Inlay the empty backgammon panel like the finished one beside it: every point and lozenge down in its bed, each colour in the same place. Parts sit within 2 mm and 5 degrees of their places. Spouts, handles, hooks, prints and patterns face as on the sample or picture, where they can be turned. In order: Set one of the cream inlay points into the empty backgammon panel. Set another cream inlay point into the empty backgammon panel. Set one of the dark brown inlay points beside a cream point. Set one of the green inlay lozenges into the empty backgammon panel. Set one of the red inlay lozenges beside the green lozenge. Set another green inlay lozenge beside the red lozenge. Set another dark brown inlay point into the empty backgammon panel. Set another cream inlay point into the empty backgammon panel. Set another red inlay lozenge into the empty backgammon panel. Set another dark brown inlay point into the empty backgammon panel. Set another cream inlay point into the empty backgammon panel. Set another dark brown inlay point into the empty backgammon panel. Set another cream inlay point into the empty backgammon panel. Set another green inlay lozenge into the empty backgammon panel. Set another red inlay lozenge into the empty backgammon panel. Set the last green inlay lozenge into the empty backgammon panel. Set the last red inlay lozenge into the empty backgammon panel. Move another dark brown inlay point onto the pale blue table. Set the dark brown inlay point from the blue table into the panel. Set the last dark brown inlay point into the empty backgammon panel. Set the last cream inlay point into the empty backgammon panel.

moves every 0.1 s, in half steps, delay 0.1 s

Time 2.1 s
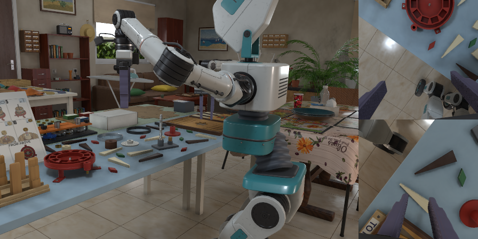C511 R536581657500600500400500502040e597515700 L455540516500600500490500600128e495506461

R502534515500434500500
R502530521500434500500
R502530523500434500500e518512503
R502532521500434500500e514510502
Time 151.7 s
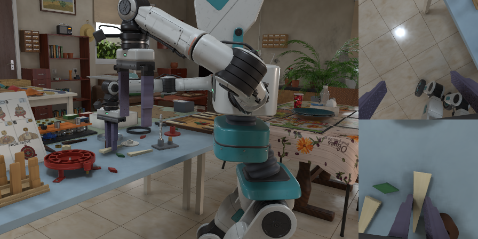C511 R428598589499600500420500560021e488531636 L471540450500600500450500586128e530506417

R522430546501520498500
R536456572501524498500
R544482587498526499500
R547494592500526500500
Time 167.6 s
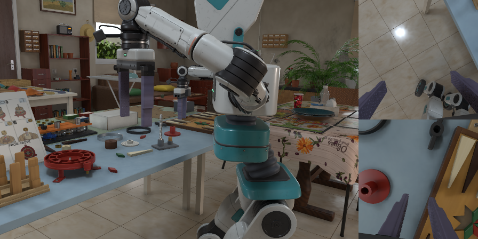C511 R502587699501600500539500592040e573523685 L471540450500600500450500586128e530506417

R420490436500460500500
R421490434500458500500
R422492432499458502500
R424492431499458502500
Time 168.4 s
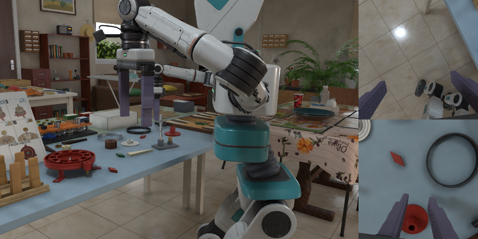C511 R469584671500600500480500598040e542530684 L471540450500600500450500586128e530506417

R440522427499458502500e434510475
R450548436499460502500e446514476
R466554459499468502500e468520482 Le502498501
R485548481499476502500
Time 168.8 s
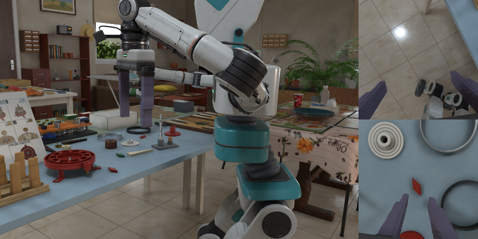C511 R455590654500600500448500585040e525533678 L471540450500600500450500586128e530506417

R497538495499484502500
R499524498500492500500
R500510500
hold
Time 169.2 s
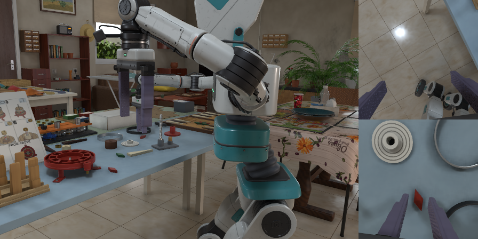C511 R454597653500600500439500580040e524534677 L471540450500600500450500586128e530506417

hold
hold
R498512501500500500497
R498524501500498500500
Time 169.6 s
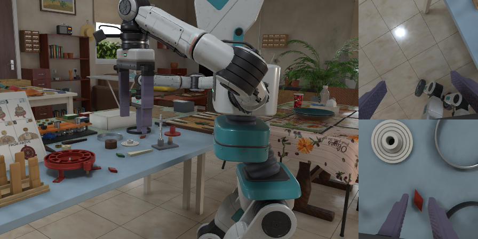C511 R454598653500600500440500580040e525535677 L471540450500600500450500586128e530506417

R498524499
R500518500
R500512500
R500508500
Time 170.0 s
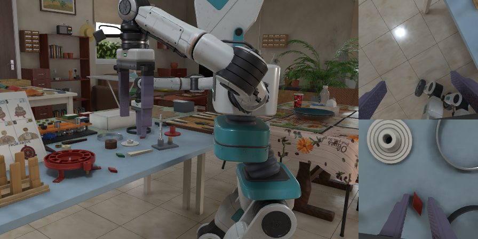C511 R454602653500600500439500579037e525536677 L471540450500600500450500586128e530506417

R500504500
hold
R500500500500500500476
hold
hold
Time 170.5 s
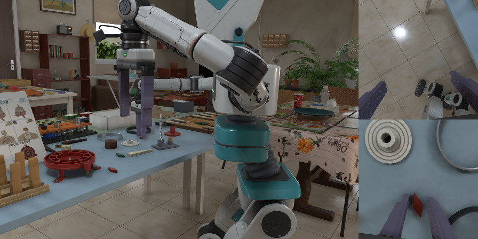C511 R454603653500600500439500579037e525536677 L471540450500600500450500586128e530506417

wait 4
R500500500500500500490
hold
hold
R500480500500498500500
R501458502500496500500
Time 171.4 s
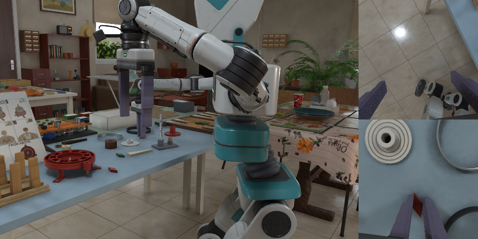C511 R454603653500600500439500579020e525536677 L471540450500600500450500586128e530506417

R509432507500492500500
R520420516500490500500
R542434535500488500500
R564460552498484499500
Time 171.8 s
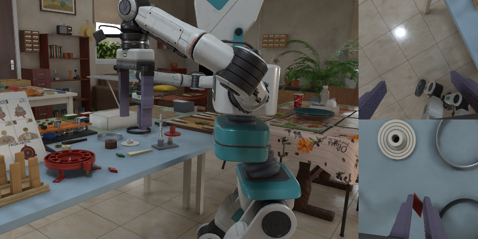C511 R457588656499600500434499575020e529531680 L471540450500600500450500586128e530506417

R574482561498484499500
R580496564501484498500
R580502564501484498500
R580502564501486498500
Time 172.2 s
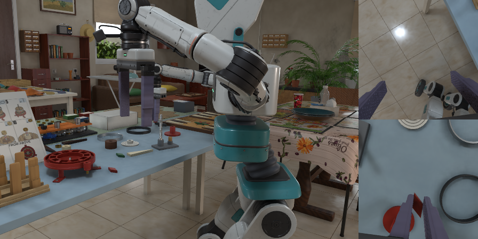C511 R474584669499600500425500566020e549528686 L471540450500600500450500586128e530506417

R579500566501486498500
R579500566500484500500
R580500564500484500500
R580500564500486500500e579488493
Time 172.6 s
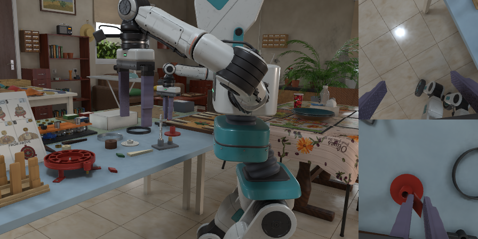C511 R489585682500600500419500558020e564525686 L471540450500600500450500586128e530506417

R580500564501486498500
R580500564501484498500
R580502564501484498500
R577504566500484500500
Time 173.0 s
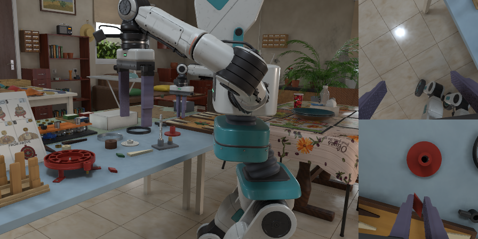C511 R509585697500600500412500547020e584521683 L471540450500600500450500586128e530506417

R579508566500484500500
R580512564500484500500
R576522561502484501500
R571532558502486501500
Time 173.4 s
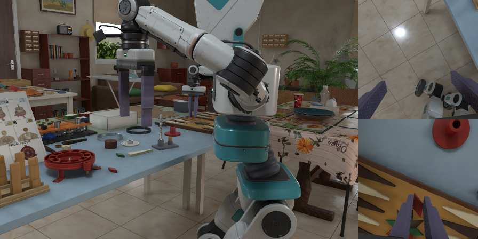C511 R524586710500600499407500537020e593519679 L471540450500600500450500586128e530506417

R554536544501488498500
R534538528501490498500
R515530513e504512499
R505518505502498501500e502512501
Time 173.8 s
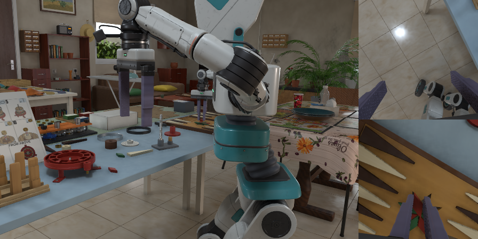C511 R537595720500600499404500528020e597520677 L471540450500600500450500586128e530506417

R500508500e500502500
R500504500
hold
hold
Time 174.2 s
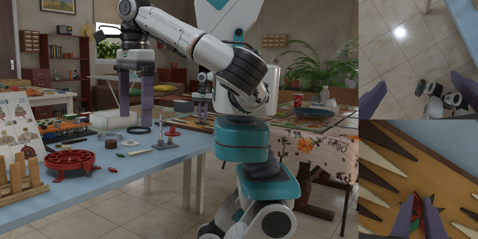C511 R537597720500600500404500528020e598520677 L471540450500600500450500586128e530506417

hold
R499502498
R499504498
R500506500
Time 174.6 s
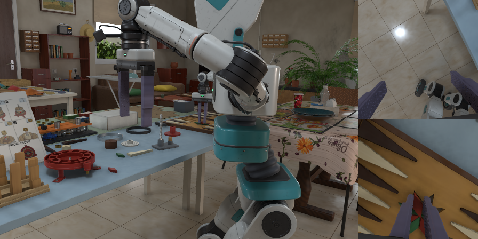C511 R537597720500600500404500528020e598520677 L471540450500600500450500586128e530506417

R500508500
R500510500
R500510500
R500510500
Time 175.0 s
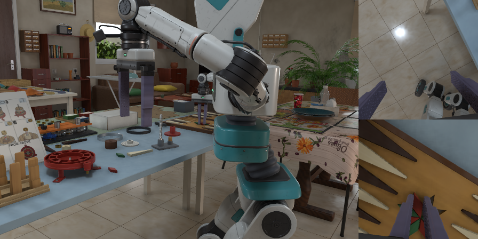C511 R537599720500600500404500528020e597520677 L471540450500600500450500586128e530506417

R500508500500500500510
R500506500500500500506
hold
R500500500
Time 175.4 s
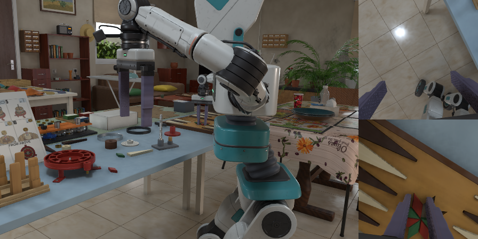C511 R537600720500600500404500528030e597520677 L471540450500600500450500586128e530506417

hold
hold
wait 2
R500488500
R500476500
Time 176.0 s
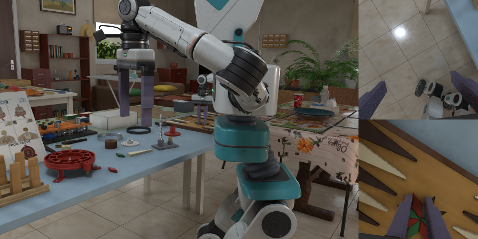C511 R537599720500600500404500528026e597520677 L471540450500600500450500586128e530506417

R497466495500498500500
R489460487500496500514
R468456466500494500500
R449456444500490500500
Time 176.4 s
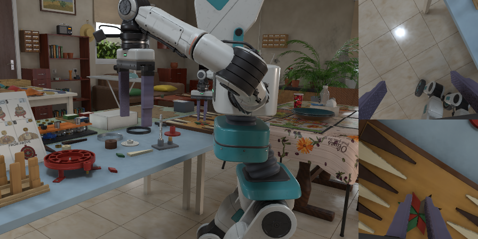C511 R535592718500600500403500526026e598519677 L471540450500600500450500586128e530506417

R439466431500486500500
R434478423498486499500
R431488420498486499500
R430492418498486499500e455512520
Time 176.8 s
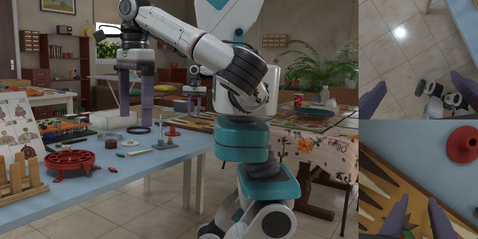C511 R519585700500600500401500515040e591519680 L471540450500600500450500586128e530506417

R432496416500486500500e448514521
R434498417500486500500e446516520
R435500415498486499500
R435500415498486501500
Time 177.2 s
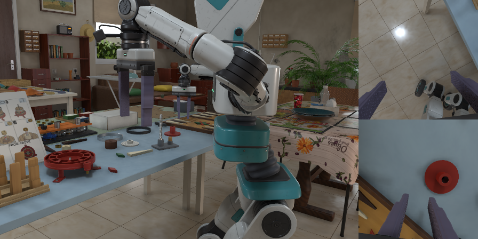C511 R506584684500600501400500505040e583522683 L471540450500600500450500586128e530506417

R437502414499486502500
R437500414500486500500
R438500412498484499500
R438500412498484501500
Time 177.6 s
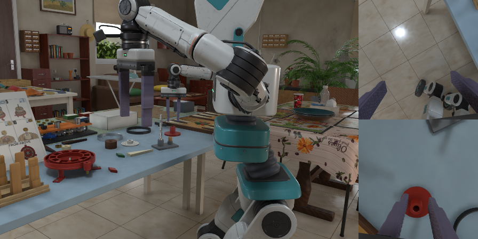C511 R490584662500600500400500493040e560526687 L471540450500600500450500586128e530506417

R442500413500486500500
R442500411500486500500
R442500411499486502500e406510480
R443500409498486501500
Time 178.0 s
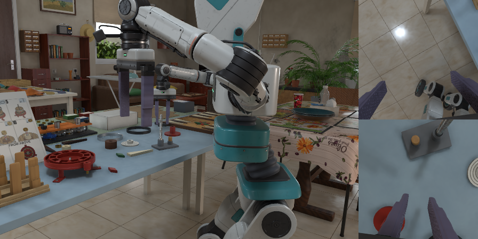C511 R477585643500600501402500482040e539530683 L471540450500600500450500586128e530506417

R445500409498486499500
R445502408500486500500
R447500408499486502500
R448500406499486502500
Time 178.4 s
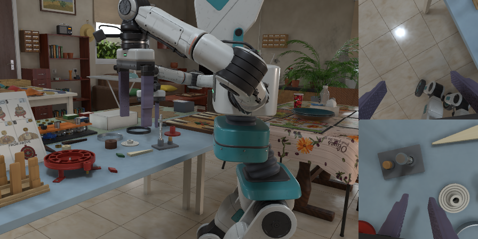C511 R465585622501600500404501471040e517532673 L471540450500600500450500586128e530506417

R450500407499486502500
R450500407499486502500
R450500405499484502500e431494426
R452500405499484502500
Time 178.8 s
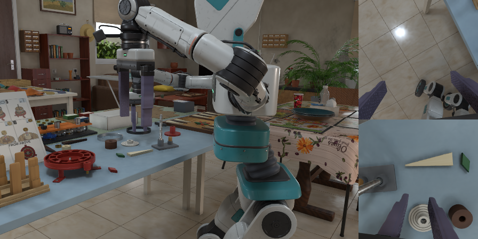C511 R455585604500600500408501462040e504533662 L471540450500600500450500586128e530506417

R455500404499486502500
R455504404498486499500
R459520411498486499500
R466538424499486502500
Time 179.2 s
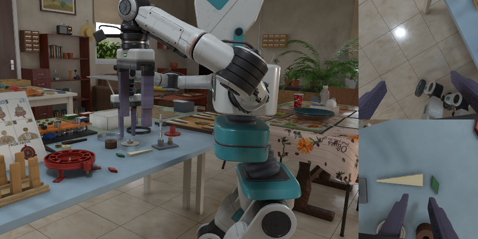C511 R445585583501600500412501452040e491531643 L471540450500600500450500586128e530506417

R478548452499488504500
R489550480499492502500
R497538495499496502500
R500522500498498501500
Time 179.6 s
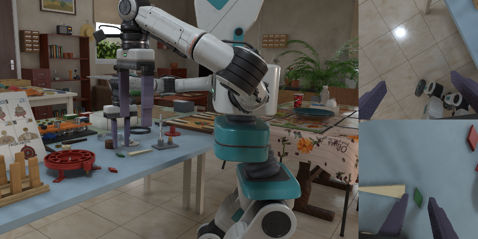C511 R441596574500600501417501445040e487536632 L471540450500600500450500586128e530506417

R500510500
R499504502500500500500
hold
hold
R501504498500504500500
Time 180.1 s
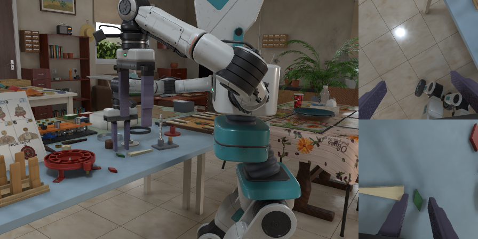C511 R441597574500600500417500445040e487537633 L471540450500600500450500586128e530506417

R501510498500510500497
R501514498500512500500
R499514498500510500500e500500500
R501516498
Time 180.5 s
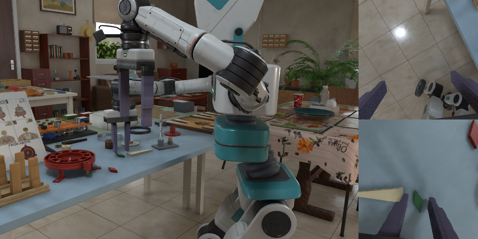C511 R441600574500600500413500450037e487538632 L471540450500600500450500586128e530506417

R500516500
R500514500
R500510500
hold
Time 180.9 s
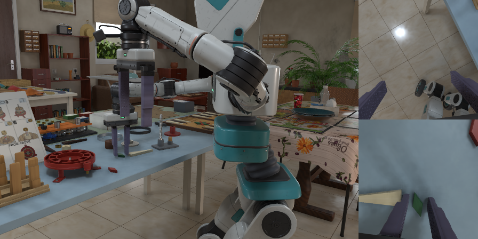C511 R441603574500600500413500451037e487539632 L471540450500600500450500586128e530506417

hold
R500500500500500500476
hold
hold
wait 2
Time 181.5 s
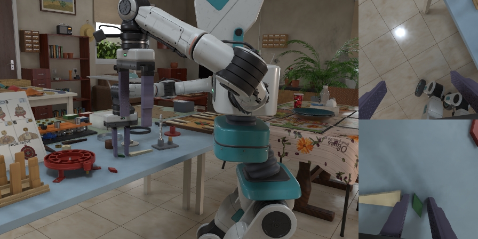C511 R441603573500600500413500451020e487539632 L471540450500600500450500586128e530506417

hold
hold
hold
R499480502500502500490
R501458504500506500500
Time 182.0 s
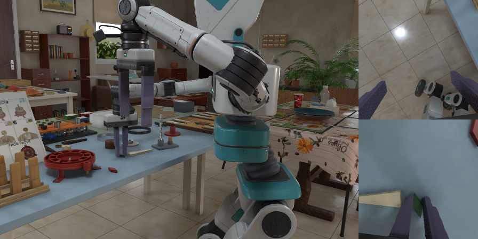C511 R441602574500600500412500452020e487538632 L471540450500600500450500586128e530506417

R506432510500512500500
R514418523500518500500
R529434550500522500500
R543462575501526498500
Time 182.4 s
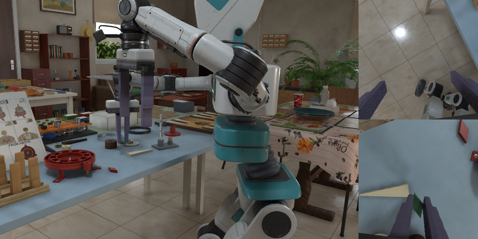C511 R443588577499600500408499461020e487533635 L471540450500600500450500586128e530506417

R552484589501526498500e544492587
R557496593501526498500
R558500596501526498500
R558502596501526498500
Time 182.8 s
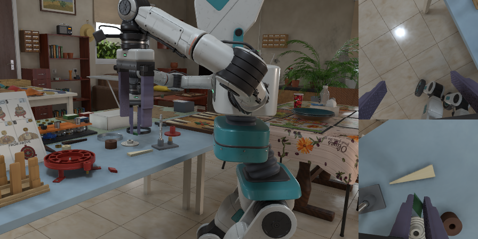C511 R456584599499600500402499483020e501532658 L471540450500600500450500586128e530506417

R556502595501526498500
R556502595501526496500
R556502595501526498500
R557502593501526498500
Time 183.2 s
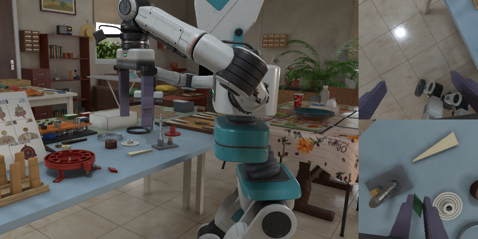C511 R469584620499600500400499503020e519532674 L471540450500600500450500586128e530506417

R557500593501526498500
R556500595501526498500
R556500595501526498500
R555500592501526498500
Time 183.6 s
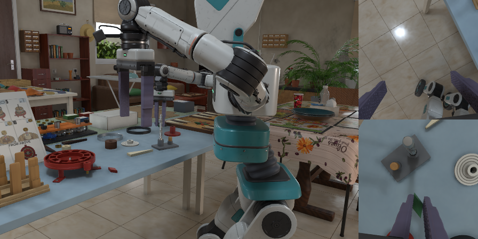C511 R481584641500600500403500523020e542530684 L471540450500600500450500586128e530506417

R555500592500526500500
R554500594502526501500
R556500595501526498500
R557500593501526498500
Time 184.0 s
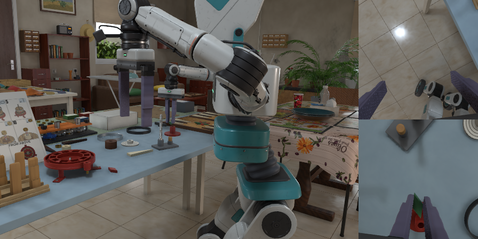C511 R494584662500600499409500542020e564525686 L471540450500600500450500586128e530506417

R557500593502526501500
R557500593502526501500e577484486
R554500594500526500500e565494485
R554500594500526500500e552488484
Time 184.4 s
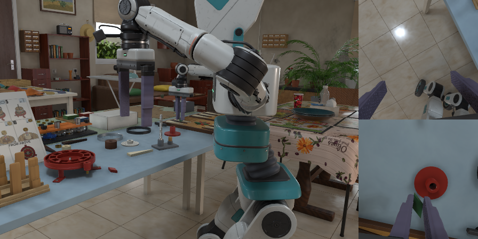C511 R506584682499600499419500559020e581521683 L471540450500600500450500586128e530506417

R556502595501526498500e546486484
R555504592502526499500e537490486
R555508592502526499500e530496488
R555512592502526501500
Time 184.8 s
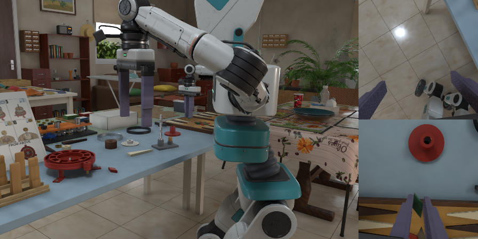C511 R517585700500600499431500572020e588519681 L471540450500600500450500586128e530506417

R553522592502526501500
R549532585502526499500
R536538562502522499500
R523538538502514501500
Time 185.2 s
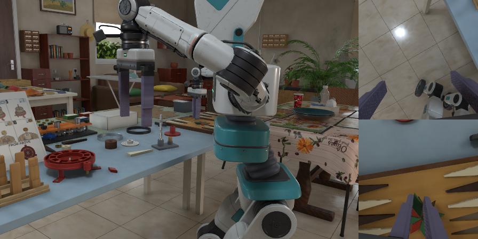C511 R529592720500600499448500585020e592519680 L471540450500600500450500586128e530506417

R510528517502508501500
R503518505500504500500
R498510499500502500500
hold
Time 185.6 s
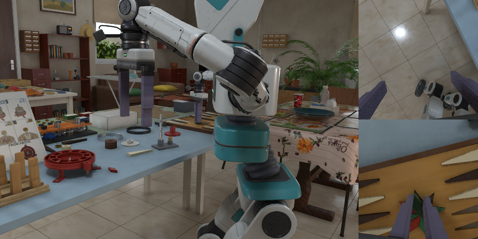C511 R530596723500600500452500587020e591519680 L471540450500600500450500586128e530506417

hold
hold
R500502500
R500504500
R498508499
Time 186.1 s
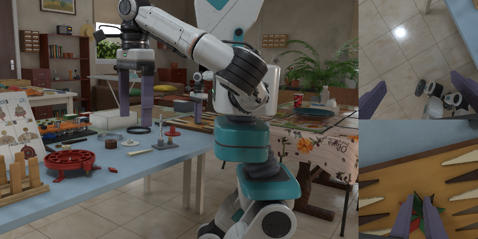C511 R530597723500600500452500587020e591519680 L471540450500600500450500586128e530506417

R499508498
R500508500
R500510500
R500510500
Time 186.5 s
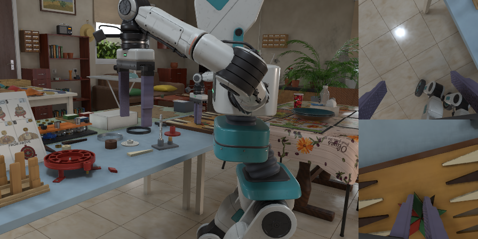C511 R530599723500600500452500587020e591519680 L471540450500600500450500586128e530506417

R500508500500500500510
R500506500500500500506
hold
hold
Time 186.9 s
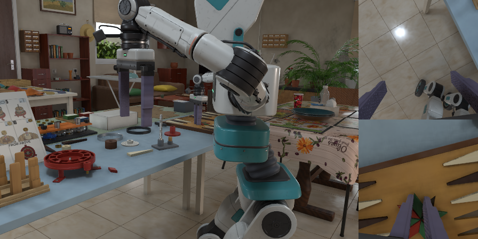C511 R530600723500600500452500587020e591519680 L471540450500600500450500586128e530506417

hold
hold
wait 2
R500488500
R500476500
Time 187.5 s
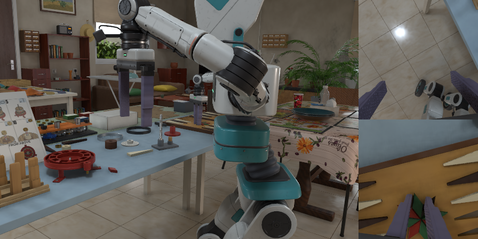C511 R530600723500600500451500587026e591519680 L471540450500600500450500586128e530506417

R497466495
R489460487500502500514
R470456467501506498500e498504501
R454456443501508498500
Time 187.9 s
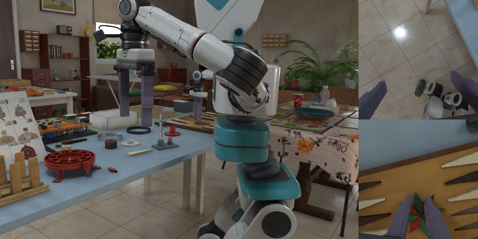C511 R528592720500600500453500588026e591519680 L471540450500600500450500586128e530506417

R440464427500510500500
R436478419498512499500
R435488415498512499500
R435492413498510499500
